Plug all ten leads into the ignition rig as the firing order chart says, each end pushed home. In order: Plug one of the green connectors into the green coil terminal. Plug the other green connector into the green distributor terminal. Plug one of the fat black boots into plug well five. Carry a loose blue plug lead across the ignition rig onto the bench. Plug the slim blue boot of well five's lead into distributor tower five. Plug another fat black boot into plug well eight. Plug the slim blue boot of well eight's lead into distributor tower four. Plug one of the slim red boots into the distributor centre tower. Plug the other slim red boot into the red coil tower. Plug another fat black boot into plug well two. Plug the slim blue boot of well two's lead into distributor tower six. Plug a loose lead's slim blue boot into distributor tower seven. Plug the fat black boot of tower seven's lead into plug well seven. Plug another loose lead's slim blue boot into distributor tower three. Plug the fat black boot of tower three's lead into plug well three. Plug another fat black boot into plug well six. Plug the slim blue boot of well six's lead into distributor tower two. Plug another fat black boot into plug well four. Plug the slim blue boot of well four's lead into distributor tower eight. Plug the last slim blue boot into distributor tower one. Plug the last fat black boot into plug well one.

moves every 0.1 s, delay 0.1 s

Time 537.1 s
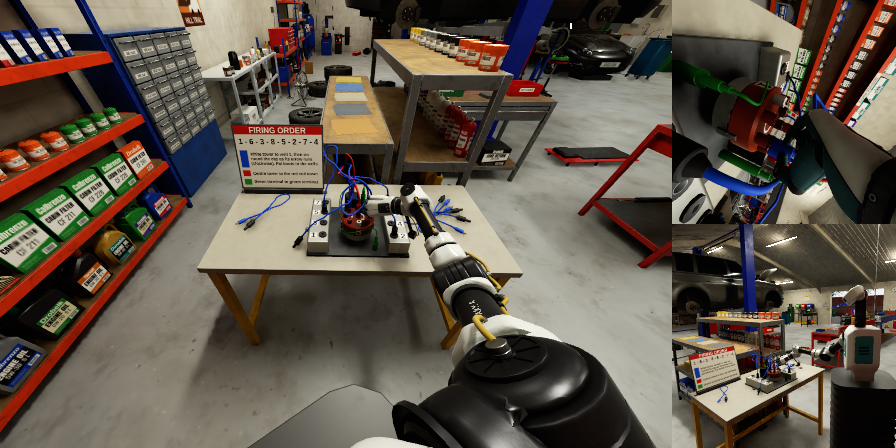C542 R537640432484546588402507479002t518534606i518559609m506545563r490543556l478542551e564601319 E470542

R502517498498496500500
R502517498498496499500
R501515499499496499500
R500511499499497498500
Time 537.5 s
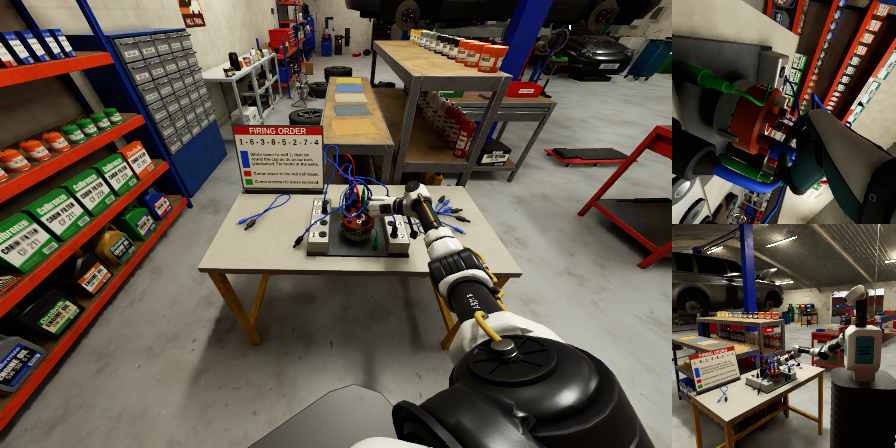C542 R537641433480546587403505475002t516534606i518559609m506545563r490543556l478542551e563598323 E470542

R500507499499499496500
R499503499499500495500
R498499499500500495500
R498499499
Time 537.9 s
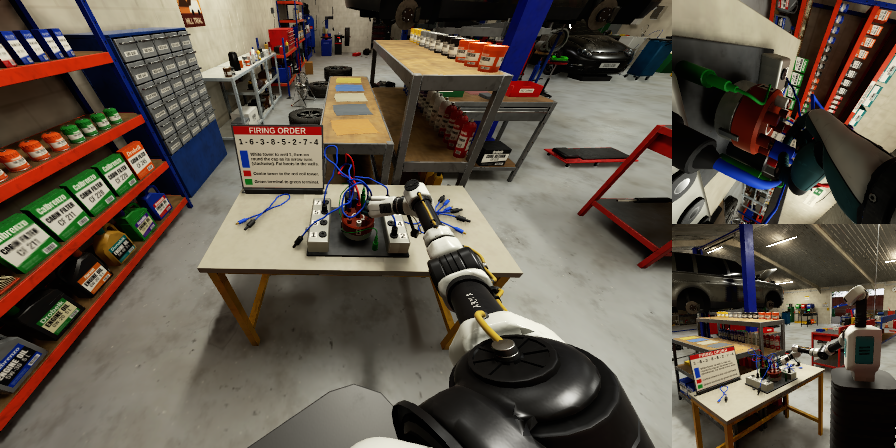C542 R537641432480547586404509473002t517534606i518559609m506545563r490543556l478542551e563599320 E470542

hold
hold
R498497499t503524484
R498495499500499500500t501518489i504482487m500500502r500499502l500499501
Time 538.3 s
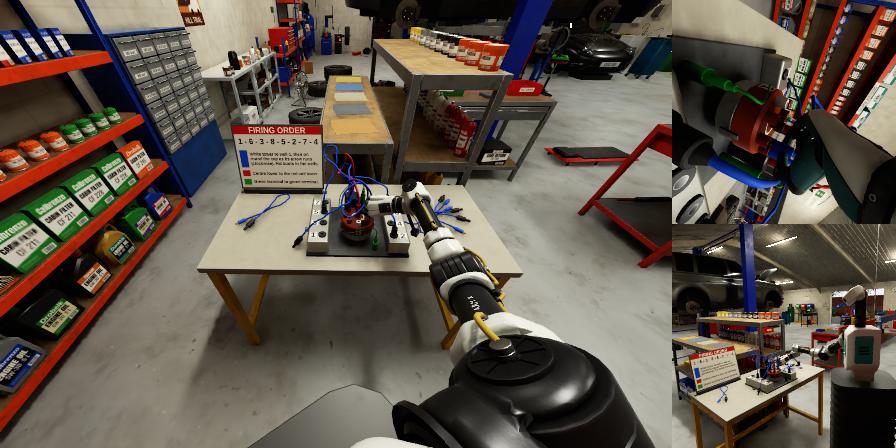C542 R536641431481547586404510474002t518534606i518559609m506545563r490543556l478542551e564600319 E470542

Rt500504497i501496495m500498507r500496504l501498505
R498495500t499494501i499508498m500499507r500498508l500499506
Rt499492500i499509499m500500507r500499508l501498507
Rt498491501i499509500m500501508
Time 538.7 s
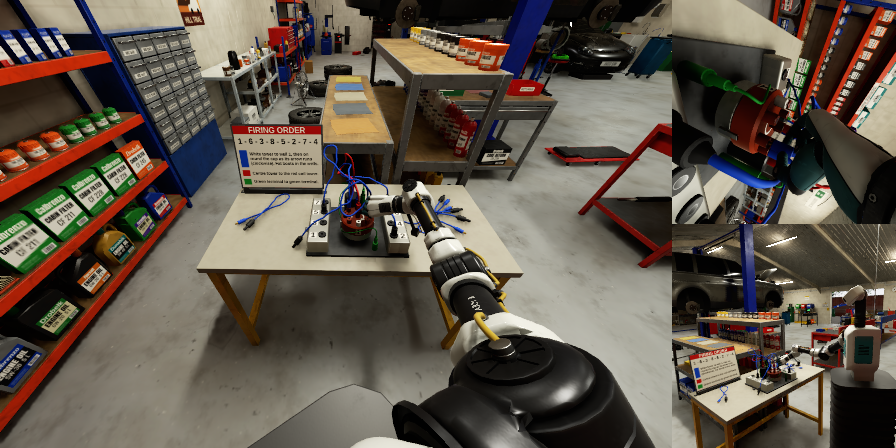C542 R536640431481547586404510473005t519532606i518562607m506543569r490540562l478540556e563600319 E470542

R498496499t498491501i499504500m500501508r500500504l501499504
Rt498492501m500501507r500501504
Rt499493501i500499500l500500502
Rt499494501r499501502
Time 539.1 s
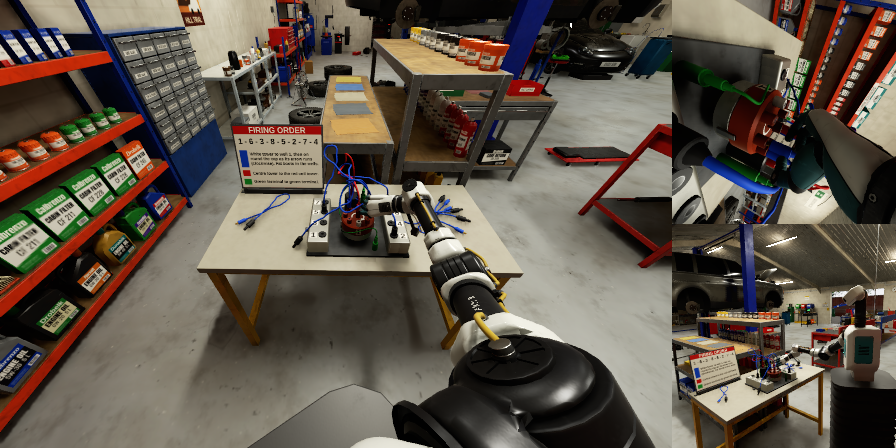C542 R536640431481547586404510473014t517527606i517569607m506543577r491540566l479539560e564600319 E470542

Rm499501502
hold
R500497500499500503500m499501501l500501500
R501496500498501508500t500495501
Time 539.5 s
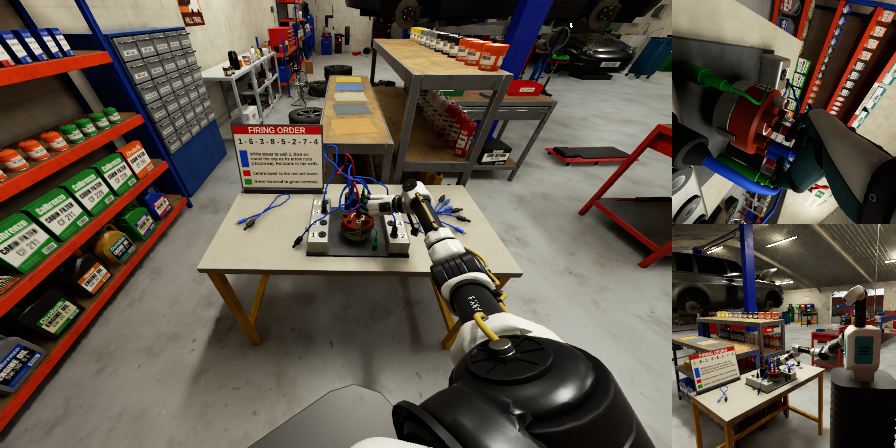C542 R536640431480547586404509473015t517526606i517568608m506543577r490540567l479539561e564600319 E470542

R502495500498501508500t500500501i500495500m500501498r500501500l500500499
R501496500499501505500t501501500m501500497r500500499
Rt501502500i501495500
Rt500503500i500495500
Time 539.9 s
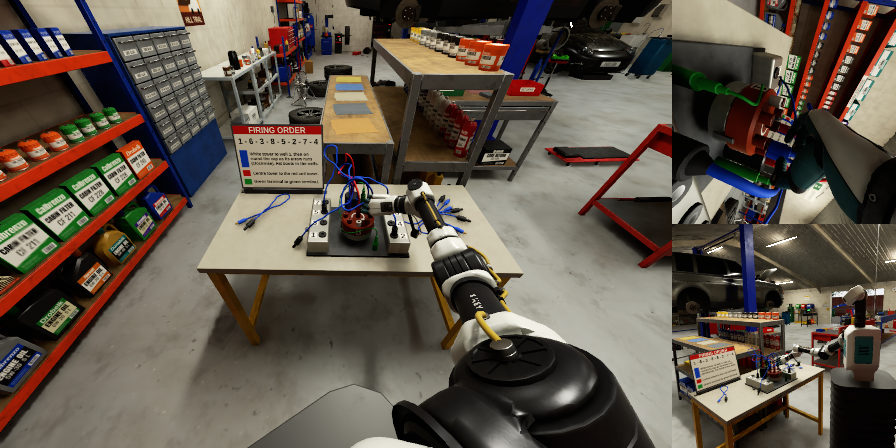C542 R536640431478547585403500475012t518527607i517565608m506543575r490540566l479539560e564599319 E470542

Rt500504500i501495500
Ri501495500
Rt500504500i501495500
Rt499498500i500497500
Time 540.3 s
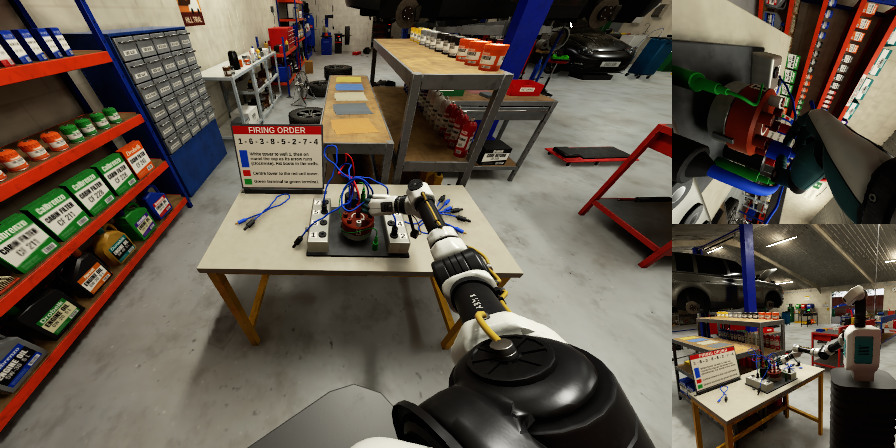C542 R536640431478547585403500475006t518530607i519559608m506543574r490540566l479539560e564598320 E470542

Rt500509496i501491495m500500499r500500499l500500499
Rt502519490i504483488m500500497r500500497l500500497
Rt503526485i506478483l501500497
Ri505478484m500500497r500500497
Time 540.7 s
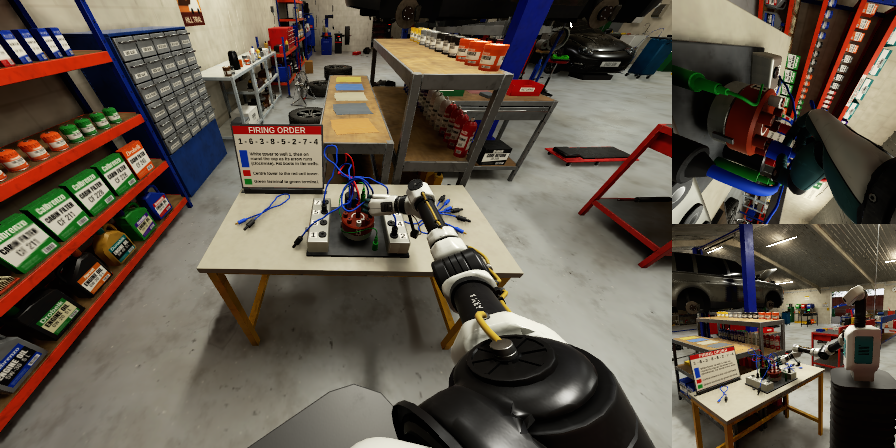C542 R536640431478547585403500475003t518532606i518557608m506543572r490540564l479539558e564598320 E470542

Rm500500497r500500497l501501497
Rt503524485i506477483m500500497
Rt503525484i506476482m500500497r500500497
Rm500500497r500500497l500500498
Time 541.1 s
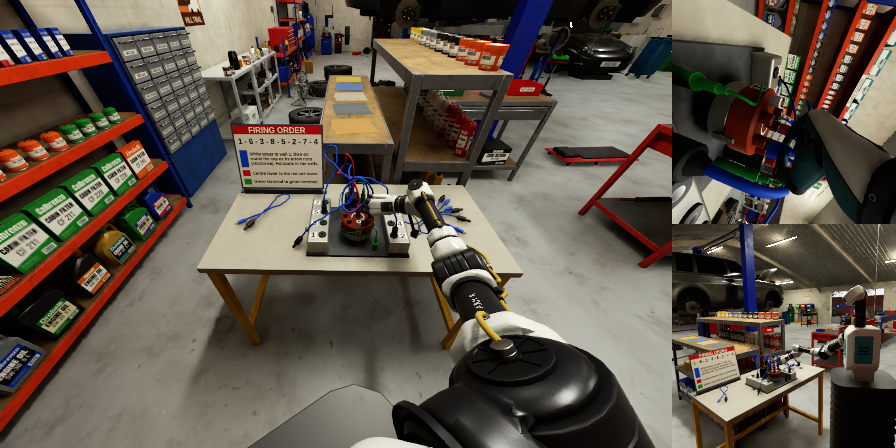C542 R536640431477547585403500474003t518533607i518558608m506543569r490540561l479540555e564598320 E470542

hold
Rm500500497r500501497l500500498
hold
hold
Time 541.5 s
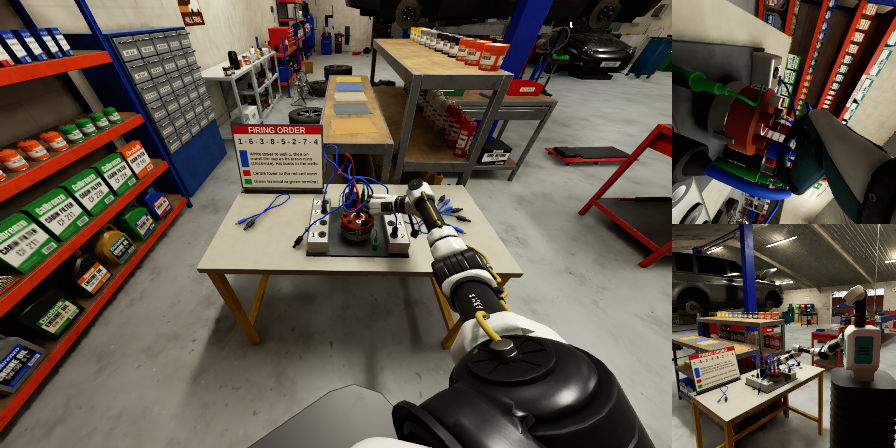C542 R536640431477547585403500474002t518533607i518558609m506544566r490540558l479540553e564598320 E470542

Rm500501498r500501499l500501499
hold
R499498499501501500500
R499499499500504500500m500501499r499501499l500501499
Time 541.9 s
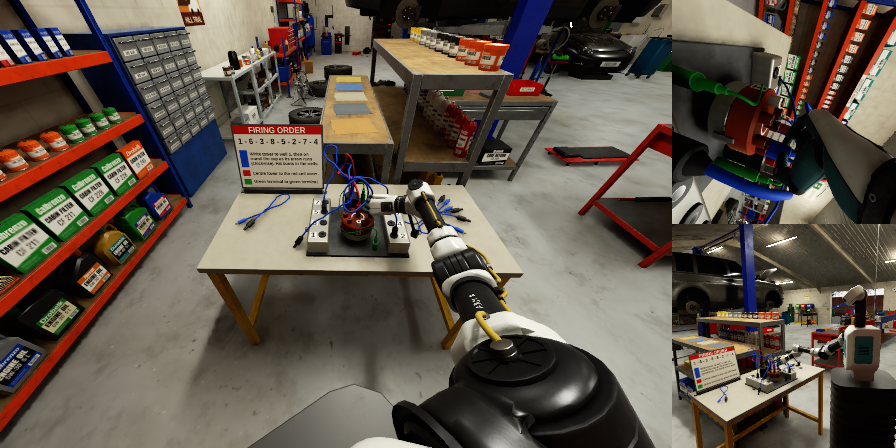C542 R536640431477547585403500474003t518533607i518558609m506545564r491542557l479541552e565599319 E470542

R500502499500506501500
R501506499500507503500
R502510499499507503500
R502514499499508503500
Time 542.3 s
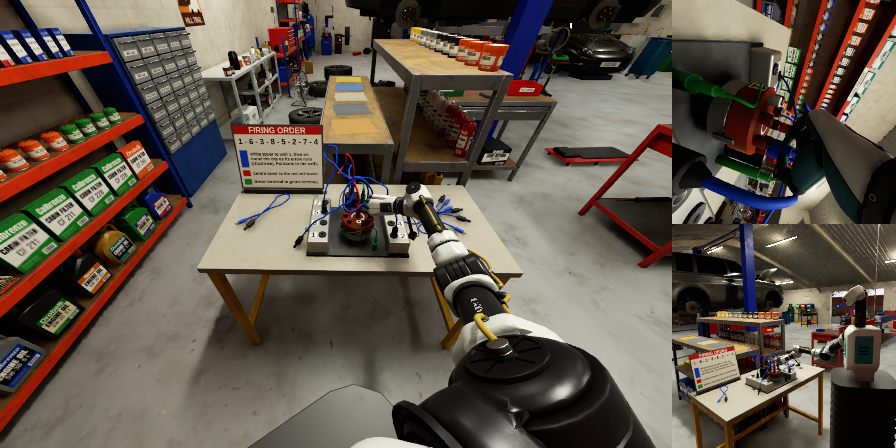C542 R537640432483546587402497482003t517534606i518558609m506545563r490542556l478542551e566601317 E470542

R502516498499510502500
R501519498499511501500
R501518499499511500500
R500515499499511499500
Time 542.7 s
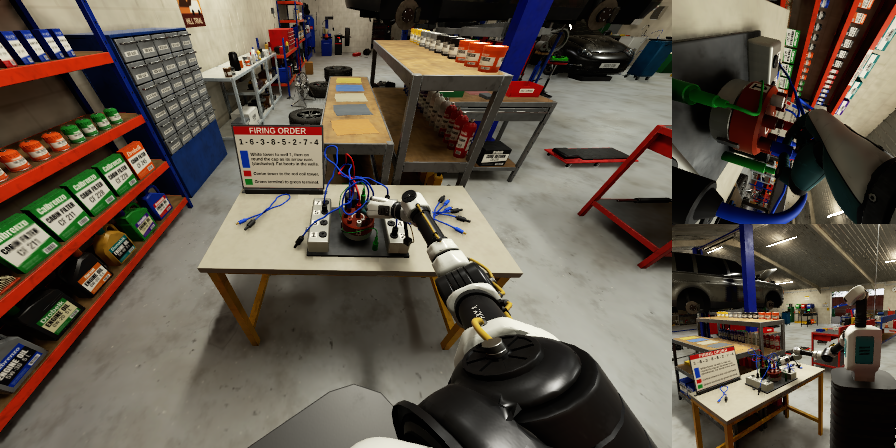C542 R538642432493546589400494495003t515534606i518559608m506545563r490542556l478542551e567606314 E470542

R500512499499510498500
R500508499
R500503500498502497500
R499499500499500496500
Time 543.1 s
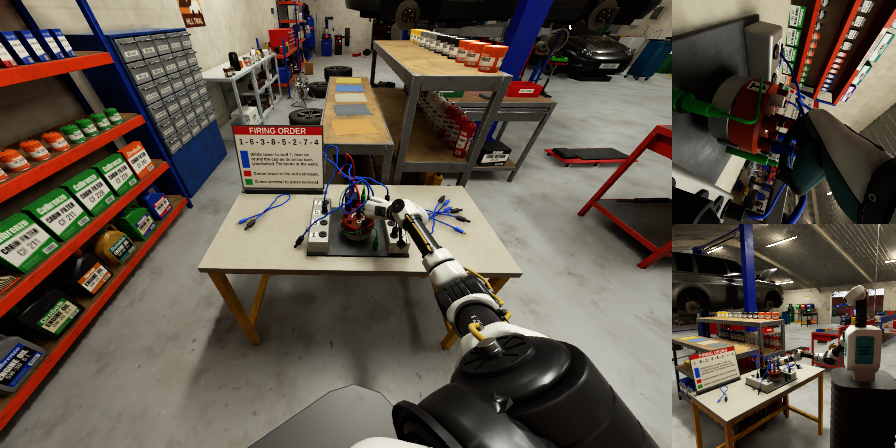C542 R538642432502546589400495505003t515534606i518559608m506545563r490542556l478542551e567609311 E470542

R498497500500500496500
R499497500
R499497500500501498500
hold
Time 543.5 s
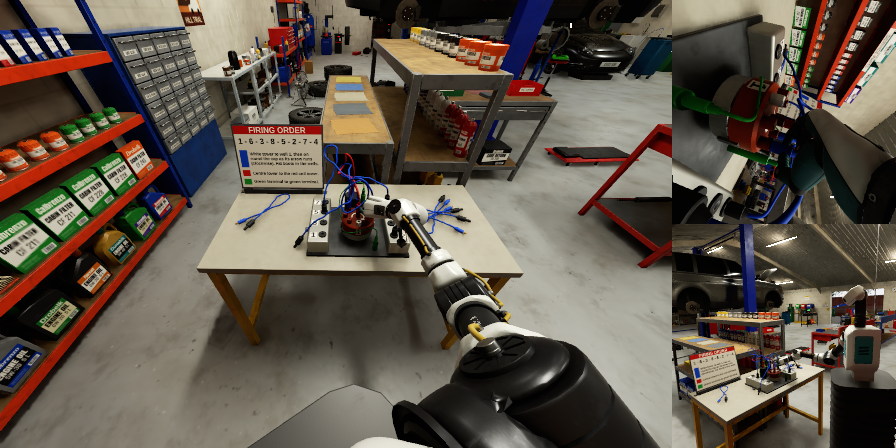C542 R537641431504547588400499505003t516534606i518558608m506545563r490542556l478542551e566609309 E470542

hold
R499496500
R499495500500500500500t504524485r500501500
R499496500t503517491i504483488m500499502r500500502l500499501
R499497500t502505497i501498496m500498507r500499504l501498505
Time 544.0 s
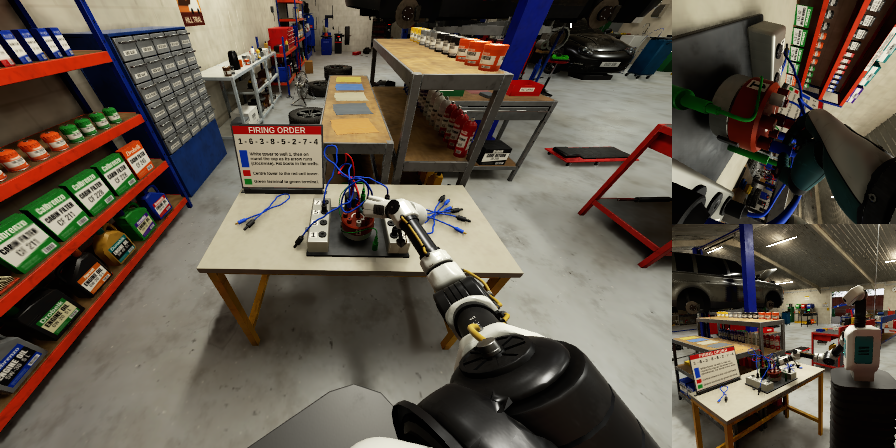C542 R537641431505547588400500505003t517534607i518558608m506545563r490543556l478542551e566609309 E470542

R499498500t501493501i499509499m500500508r500499506
Rt501491501i499511500m500499509r500499505l501498507
Rt500490502i498510501l500499506
R499496498t500493500i499507501r500500504l500500506
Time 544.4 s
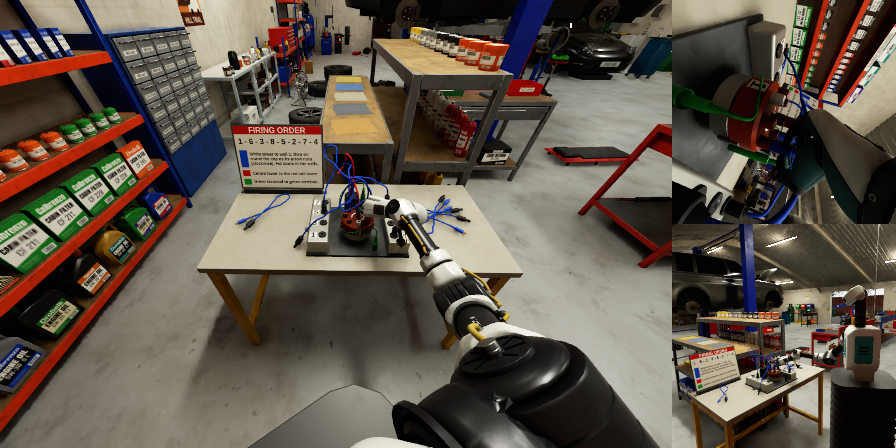C542 R537642431505547588400500505012t517527607i518565607m506544572r490541562l479539557e566609310 E470542

R498492493t500496499i499506501m500500502r500500505
R497487487t500498498i499505501r500500505
R497480478r500499502
R498475472t499504499i500496499m500500499r500499499l500500498
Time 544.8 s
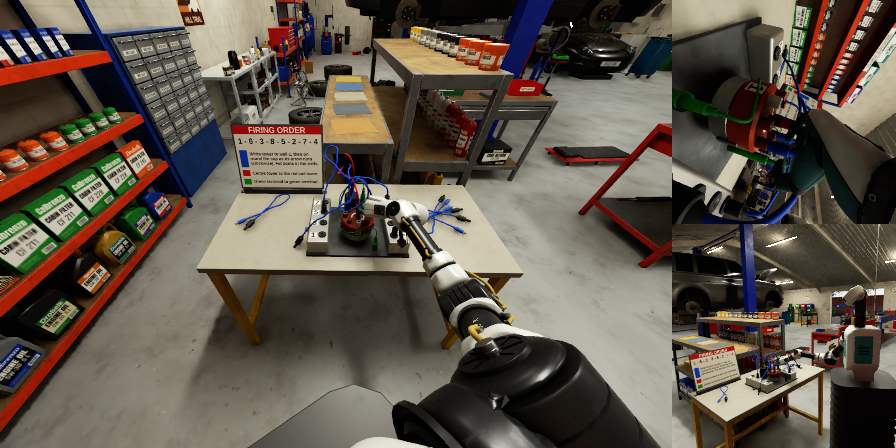C542 R537639428505547588400499505020t518522606i517572608m506543574r490541568l479539562e571610305 E470542

R499471469t500511498i502488496m500500497r500500497
R499472470t499502500i500497499m500501500r500500498
R498478476t500509498i501492497m500500498r500500497l500500497
R498484484t500496501i499504502m500500502r500500501l500499500
